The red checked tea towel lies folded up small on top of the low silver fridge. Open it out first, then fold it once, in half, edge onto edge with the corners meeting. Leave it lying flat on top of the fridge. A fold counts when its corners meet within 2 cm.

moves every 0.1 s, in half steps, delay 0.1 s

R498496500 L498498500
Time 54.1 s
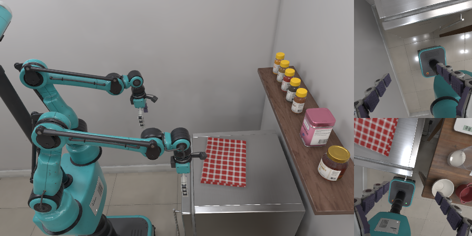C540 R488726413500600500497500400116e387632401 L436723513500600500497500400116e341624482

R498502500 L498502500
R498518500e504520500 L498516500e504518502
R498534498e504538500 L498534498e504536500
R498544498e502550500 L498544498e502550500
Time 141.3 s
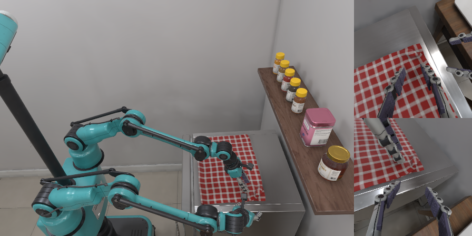C540 R558778407542570558583497444070e433695385 L559774438543590491478500402044e431687467

hold
hold
L498514502500500500504
L498532502
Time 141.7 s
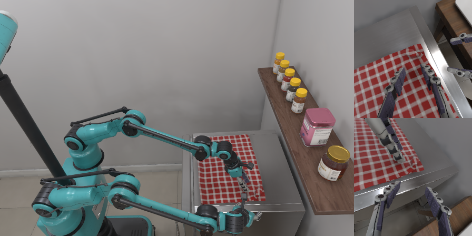C540 R558778407542570558583497444070e433695385 L559774439543590491478500402044e432688468

L498540502
L498536502500500500496
L498526502
L498516502500500500494
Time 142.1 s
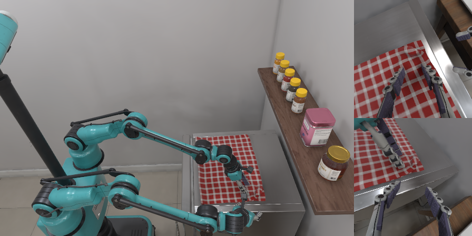C540 R558778407542570558583497444070e433695385 L559781439543590491478500402046e433691467

L498508502
L498502504500500500490
hold
L500502504500500500491
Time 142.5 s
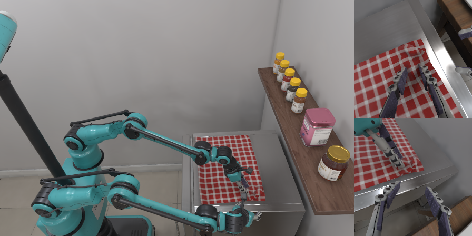C540 R557778407542570558583497444070e433695385 L559782439543590491478500402033e433692467

L499502506
L501502506500500500490
L501502506
L501502508500500500493
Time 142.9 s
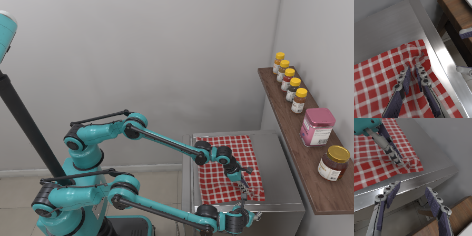C540 R558778407542570558583497444070e433695385 L559783439543590491478500402016e433692468

hold
L499500508500500500494
L499500508500500500494
L499500508500498500495
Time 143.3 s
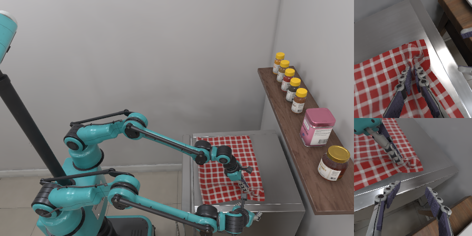C540 R558778407542570558583497444070e433695385 L559783440543590491478500402010e433692468

L499500506500498500495
L499500506
L501498506
L501492508
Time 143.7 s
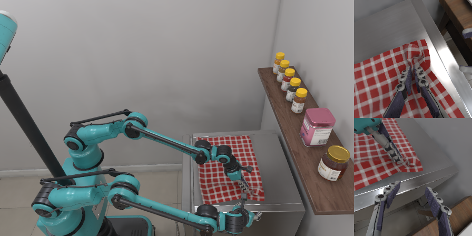C540 R558778407542570558583497444070e433695385 L559783441543590491479500402008e433692468

L501470510
L501450512
L499454510
L497474506
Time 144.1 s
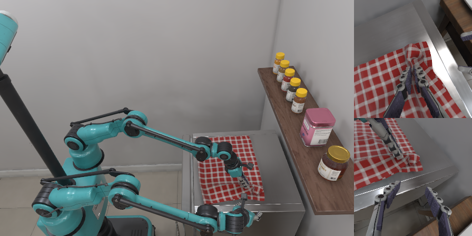C540 R558778407541570558583497444070e433695385 L560778443543590491479500402008e433690469

hold
hold
hold
hold
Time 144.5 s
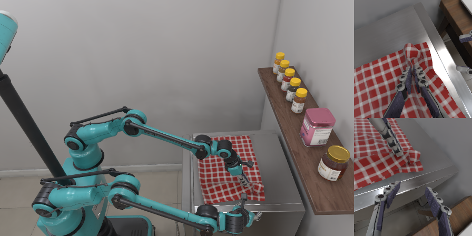C540 R558778407542570558583497444070e433695385 L560776443543590491479500402008e432689469

hold
L498474502
L498456502
L498460502
L498478502
hold
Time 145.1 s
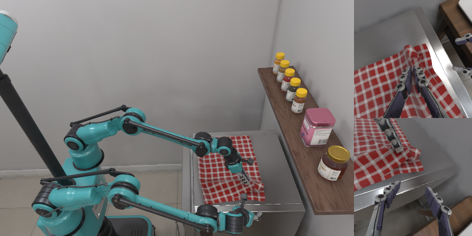C540 R558778407542570558583497444070e433695385 L560771443543590491479500402008e431686470

hold
hold
hold
hold
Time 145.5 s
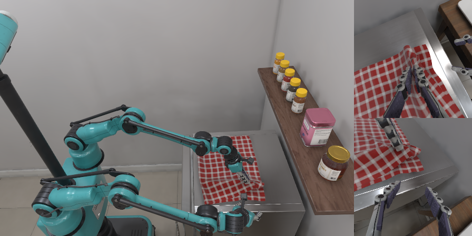C540 R558778407542570558583497444070e433695385 L560771443543590491479500402008e431686470

hold
hold
hold
hold
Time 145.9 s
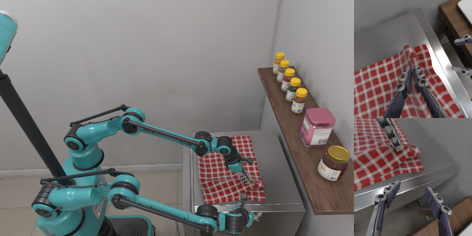C540 R558778407542570558583497444070e433695385 L560771443543590491479500402008e431686470

hold
hold
R510496517498514496497 L496492504492502499500
R525496535497528492500 L493488505486504501500
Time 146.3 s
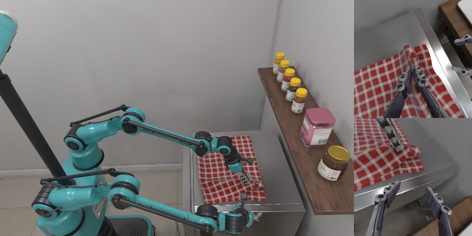C540 R558778407542570557582497443070e433695385 L560771443543590491479500402008e431686470

R535496556497536488495 L491484511480506500500
R540498566499536486500 L491484513480506500500
R540508564501526490500 L491484511480504500500
R535518558501514494500 L491484509480504500500
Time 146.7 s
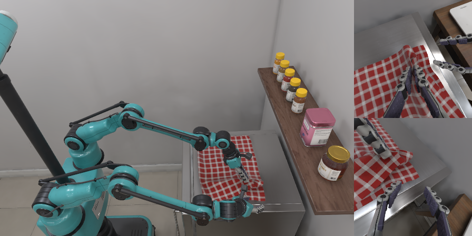C540 R564778417557567547569492428065e432691391 L559769445543588479476489404008e430683473

R523520536 L491484509478504500500
R508516517 L491484509480506500500
R500510504 L493486507486504499500
R498504500
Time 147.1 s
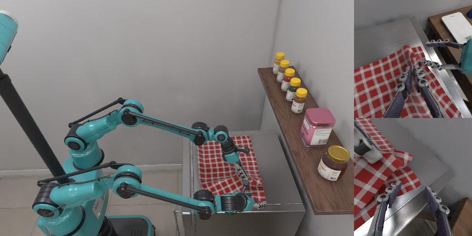C540 R568782423560566545566491425065e434696396 L558766446542585467473477406008e430680477

R499502494
R499502486
R498502482
R498502480
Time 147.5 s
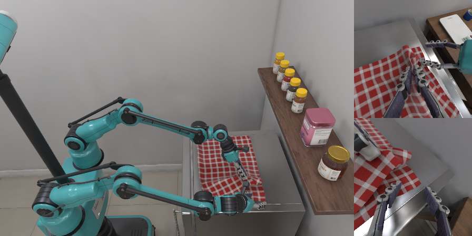C540 R568782422560566545566492425065e434697395 L557766446542584466473476407008e430680478

R498502482
R498502482
hold
R499500492
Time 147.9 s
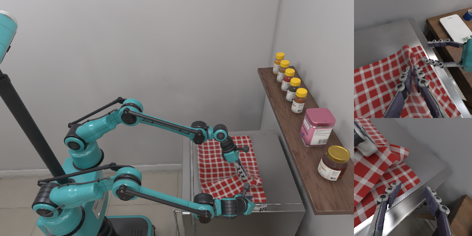C540 R568782419560566545565492425065e434697394 L557766446542584466473476407008e430680478

R498492496
R496484496
R494480495
R492480495
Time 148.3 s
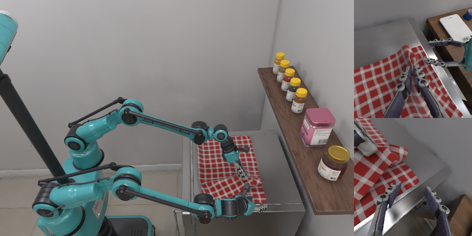C540 R568781418560566545566491425065e434696394 L558766446542584466473476407008e430680478

hold
R496492498
hold
hold
hold
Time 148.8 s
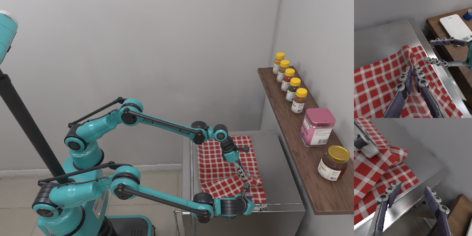C540 R568780418560566545566491425065e433694393 L558766446542584466473476407008e430680478

hold
hold
hold
R496494500
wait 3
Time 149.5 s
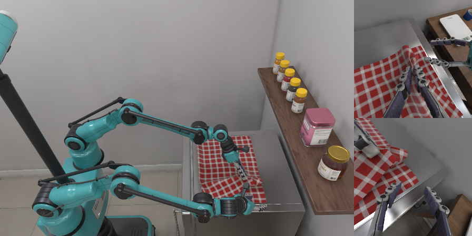C540 R567779417560566545566491425065e433693393 L558766446542584466473476407008e430680478

hold
R495498510502498500500
R490500519504496500500
R487500527504494500500
R485500527504492498500 L498496500
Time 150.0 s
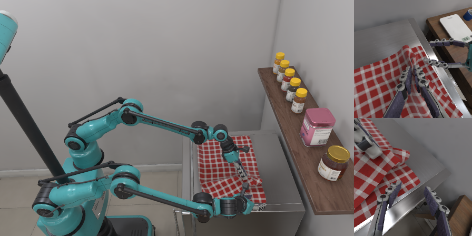C540 R566780419559566546567492426065e433693394 L558766446542584466473476407008e430680478

R485500527504492498500
R486502525504492498500
R490500517504496500500
hold
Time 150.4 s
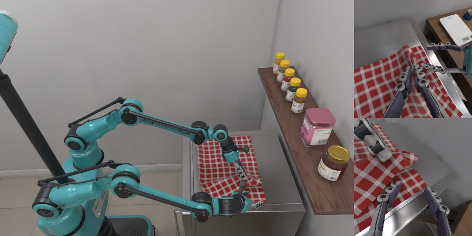C540 R564781424558564551570493429065e433693394 L558766446542584466473476407008e430680478

hold
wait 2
R498494500
Re500514500 Le502518500
Re498518500 L498494500e500524500
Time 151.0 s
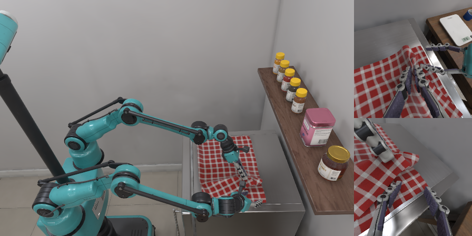C540 R564781424557564551570494429065e433693395 L558766446542584466473476407008e430680478

Re496524500 Le498530500
Re496526500 Le496532502
Re494526499 Le496536502
Re494528499 Le496538502
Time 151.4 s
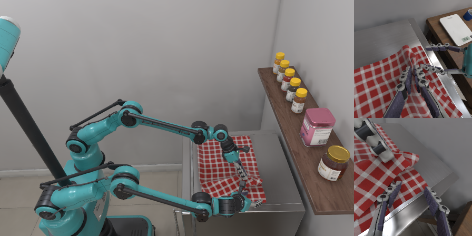C540 R564781424557564551570494429065e432695395 L558766446542584466473476407008e428683478

Re494530499 Le496540502
Re494530499 Le498540502
Re496530500 L496498500e498538502
R498496502e496526500 Le500534500
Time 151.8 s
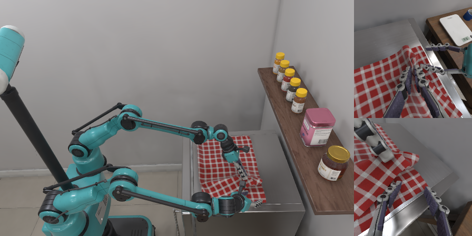C540 R564780424557564551570494429065e430699395 L558766446542584466473476407008e427688478

R498498502e500522500
Re502518500
hold
hold
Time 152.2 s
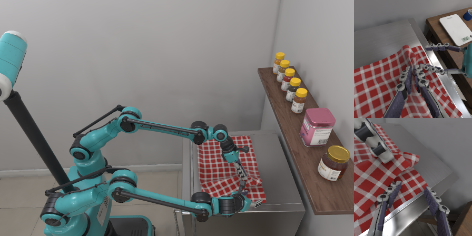C540 R564780424557564551570494429065e429701395 L557766446542584466473476407008e426691478

hold
hold
R496496502509490495500 L494496501500500498500
R494492503519482492500 L490494503500502496500
R492490503525476488500 L486492503503502494500
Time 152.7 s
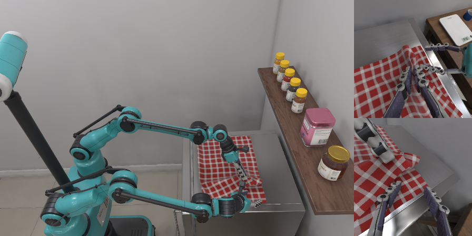C540 R564780425556562555572495431065e429702394 L557766446543584466472476407008e425691478

R491488505527476487500 L486492503503502492500
R491488507528476485500 L486492503503502492500
R491490505525478486500 L486494503503502494500
R494492503519484490500 L490494501
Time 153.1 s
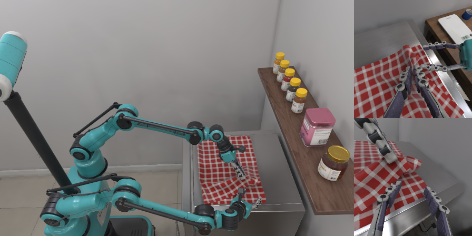C540 R563779426552547572581499442065e432708390 L555765447546582467470479407008e422687479

hold
hold
hold
hold
hold
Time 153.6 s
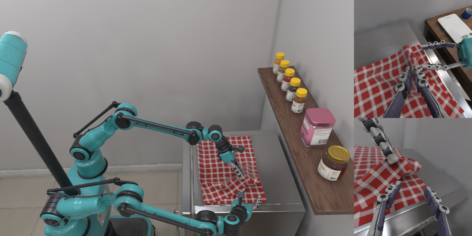C540 R562779426549540577584500446065e433713388 L554765447546582467470480407008e421686479

R495502508498500500500
R496508516496500502500 L498492502
R500506524496502502500
R507500527 L498490502
R513494529498504502500
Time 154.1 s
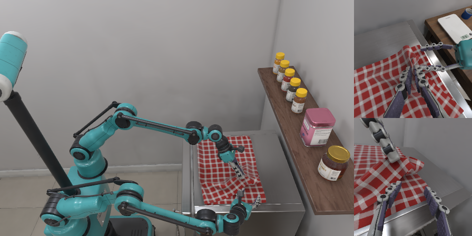C540 R562780428549542576584500446065e433713389 L554764447546582467470480407008e421686479

R515492532
R515490532500504500500 L498496500
R513488531
R513486531
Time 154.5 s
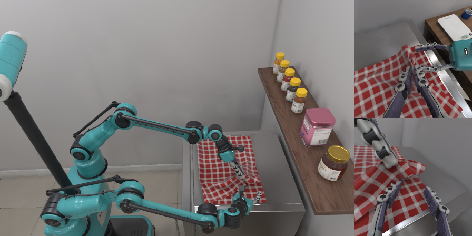C540 R565780434550543575583500445065e434714392 L554764447546582467470480407008e421686479

R515486530500504498500
R520484522500508498500 L498498500
R523484514502512498500
R524484502502516500500 L498502498
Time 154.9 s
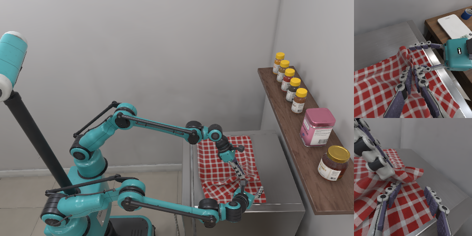C540 R568778439552543574582500442065e434716395 L554764447546582467470480407008e421685479

R523488490500520500500 L498504498
R522490482500520498500 L498506498
R520492478502518498500 L498506500
R518494476502516498500 L498506500
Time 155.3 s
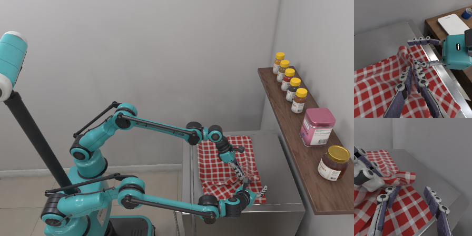C540 R573776438560542568575500434065e434714396 L554765446546582467470480407008e421686479

R517496473502514498500 L500506498
R510496483
L498500500
R500496498
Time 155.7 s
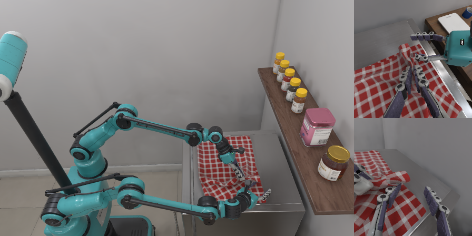C540 R576776434566541563569500428065e434714395 L554767446546582467470480407008e422687478

hold
R498496500
R498496500
R501494494500504500500
R503492486 L498496502
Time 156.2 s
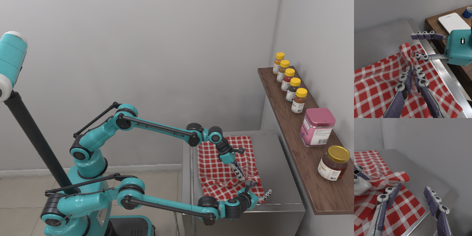C540 R576776433566541563569500428065e434714395 L554767446546582467470480407008e422687478

R506492480500506500500
R504492478
R504494478500504500500 L498496502
R502496478
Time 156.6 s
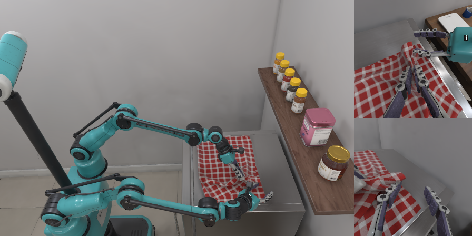C540 R578775430568541561567500426065e434714394 L554767446546582467470480407008e422687478

R500496478 L500494504
R500498478
R498498476 L500492502
R499500474 L500490500
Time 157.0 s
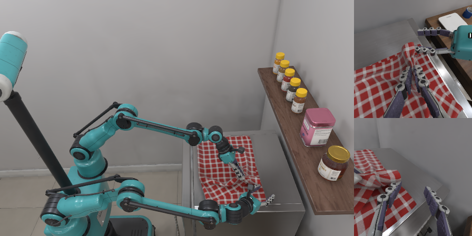C540 R578775426568541561566500425065e434714393 L554767447546582467470480407008e422687479

R491502473500494500500 L502490500
R482504474500486500500 L502490500500500498500
R472506477500478498500 L502492500
R462508482500474498500 L502492500
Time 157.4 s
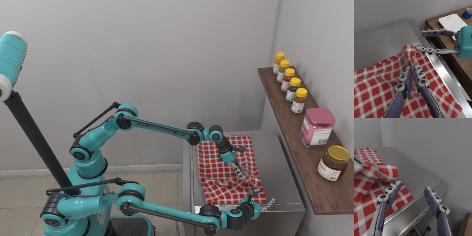C540 R576776421565541564570500428065e434716390 L555765447547582467470480407008e422687479

R454508494500472500500 L502492500
R451506503500474500500
R450504515500478500500 L502494502
R454500522500482500500
